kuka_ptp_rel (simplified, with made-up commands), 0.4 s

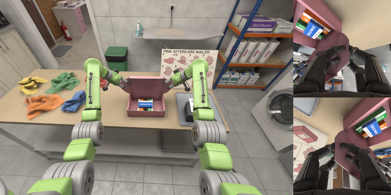R joints 5 27 48 38 62 -105 -100, 735 -132 989, 44 44 -78, -69 72 2, 5, tips 19 -18 146, 18 3 144, -18 16 146, -18 -3 145. L joints 6 35 27 58 67 -114 -93, 734 146 991, 44 -44 -78, 69 72 -2, 0, tips 18 16 146, 18 0 143, -18 -14 146, -18 3 144. Torso joints 666. Base. Head 0 46. Camera 116 1 1513, 69 1 -72, 1 -100 0

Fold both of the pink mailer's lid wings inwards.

R: PTP_REL {A1 -4.81, A2 -9.46, A3 6.43, A4 7.05, A5 -12.90, A6 4.28, A7 16.71}
R: GRIP(0.0)
R: SET_thumb({thumb_x 0.2, thumb_y 8.1, thumb_z -3.4})
R: SET_index({index_x 0.0, index_y -11.1, index_z -6.3})
R: SET_middle({middle_x 0.0, middle_y -11.1, middle_z -5.9})
R: SET_ring({ring_x 0.0, ring_y 10.9, ring_z -6.2})
L: PTP_REL {A1 -4.68, A2 -7.91, A3 4.56, A4 7.91, A5 -12.48, A6 3.25, A7 15.72}
L: SET_thumb({thumb_x -0.1, thumb_y -1.4, thumb_z -0.3})
L: SET_index({index_x 0.0, index_y 0.6, index_z 0.1})
L: SET_middle({middle_x 0.0, middle_y 0.3, middle_z -0.3})
L: SET_ring({ring_x 0.0, ring_y -1.3, ring_z -0.4})
